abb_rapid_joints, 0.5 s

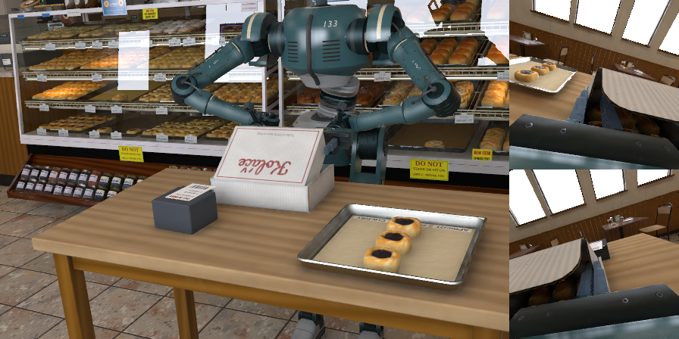R joints 63 34 -119 123 -38 -102 115, 441 -121 123, 100 -1 -6, -1 -100 -5, 2. L joints 54 40 -109 125 -43 -96 107, 435 133 123, 100 2 -7, 2 -100 3, 24. Torso joints 408. Base. Camera 1889 697 559, -84 -45 -29, -45 89 -8
T_ROB_R: MoveAbsJ [63.1,34.4,-119.2,122.5,-37.7,-101.7,114.9], vmax, fine, tool0;
T_ROB_R: g_MoveTo 2.1;
T_ROB_L: MoveAbsJ [53.6,40.2,-109.3,124.7,-43.1,-96.3,107.3], vmax, fine, tool0;
T_ROB_L: g_MoveTo 24.0;
Set_torso [408.3];
Set_base [0.0,0.0,0.0];

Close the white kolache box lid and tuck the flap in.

T_ROB_R: MoveAbsJ [63.2,34.5,-119.2,122.7,-36.8,-100.9,114.7], vmax, fine, tool0;
T_ROB_R: g_MoveTo 0.4;
T_ROB_L: MoveAbsJ [48.6,46.3,-111.3,133.2,-50.2,-97.9,103.5], vmax, fine, tool0;
